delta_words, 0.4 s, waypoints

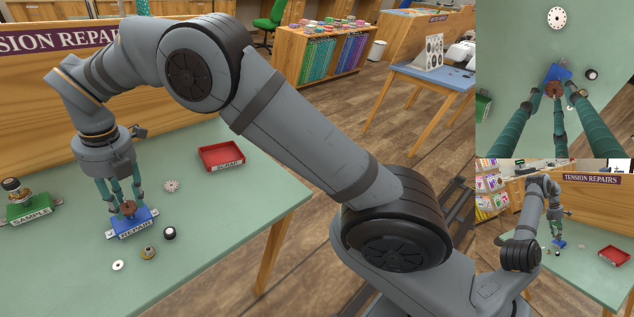R -235 461 348, -1 100 0, 96 1 30, 42. Base. Camera 1400, 5 65 76, 100 -7 0

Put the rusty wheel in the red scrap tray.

R right 1 up 36 close 8
